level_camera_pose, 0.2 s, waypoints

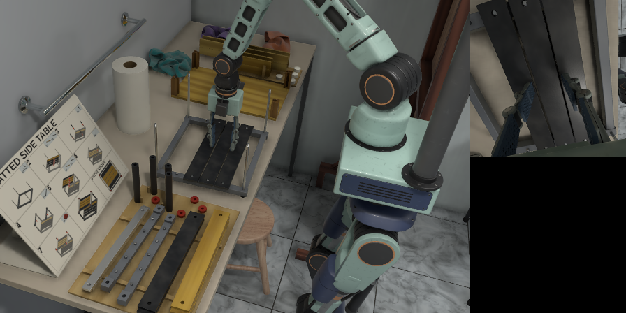R 27 994 1299, 0 100 0, 97 0 -25, 54. Camera 1049, 4 63 78, 100 -7 0
R507748575500600500597500475054

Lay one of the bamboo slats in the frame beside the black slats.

R507745572500600500597500475062
